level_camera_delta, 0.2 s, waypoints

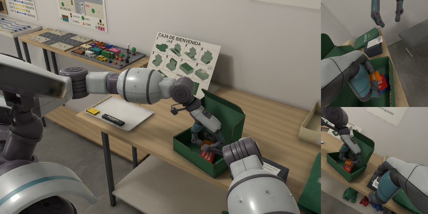R 249 733 806, 1 97 25, 53 -21 82, 49, tips 21 23 153, 29 93 155, 5 93 155. L 175 819 1031, -1 100 0, -93 -1 37, 17, tips 25 -33 133, 26 -83 135, 9 -56 78. Base. Camera 898, -1 52 85, 100 1 0

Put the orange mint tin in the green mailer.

R500500500501501501499t500500500i500499499m500500500 L500551501500500499485t501494498i501506498m500500500 B500500501
